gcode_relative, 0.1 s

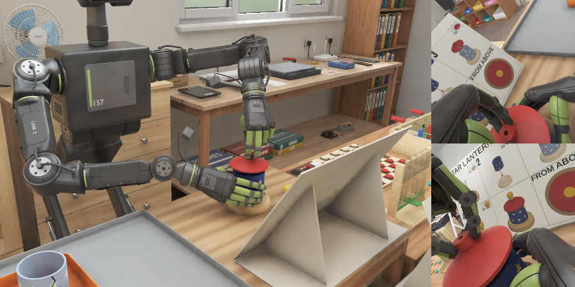R 561 157 872, 0 94 -33, 100 0 0, 96, tips 15 -11 123, 21 104 125, 4 105 125, -12 105 121, -28 103 103. L 563 163 954, 0 -1 -100, -87 50 0, 16, tips 15 -30 124, 23 -61 125, 6 -60 124, -10 -43 56, -22 -41 51. Base. Camera 1316 -549 1373, -73 58 -36, 61 79 3

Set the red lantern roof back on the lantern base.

T2 G91 G1 X-0.4 Y-0.3 Z-2.4 A0.0 B0.0 C0.0 S0.9
